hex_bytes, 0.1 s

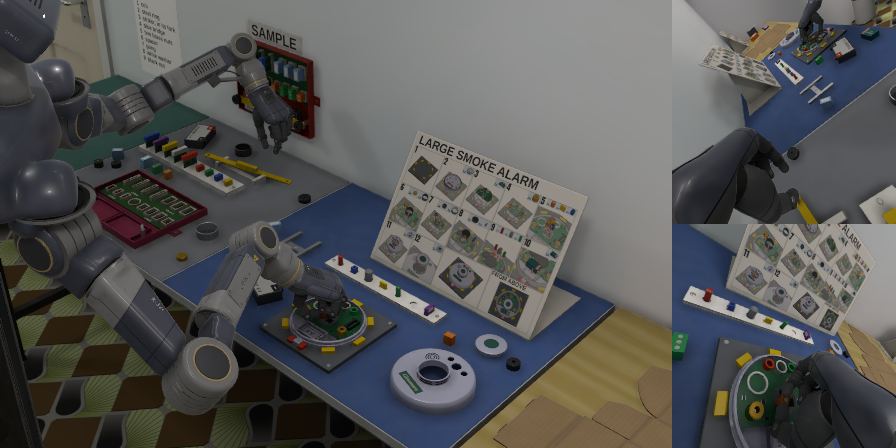R -31 1045 1338, 6 100 1, 96 -6 27, 1, tips 18 35 106, 19 57 108, 6 45 63, -10 43 56, -22 41 51. L -162 955 1879, 0 100 0, -70 0 72, 12, tips 15 -28 124, 15 -65 125, 7 -44 74, -10 -40 66, -21 -39 59. Base. Camera 1070, 0 53 85, 100 1 0

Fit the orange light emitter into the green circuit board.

800800800800800800FFF800800800800800800800800800800800800800800800800800800800800800E12800800800800800800800800800800800800800800800800800800
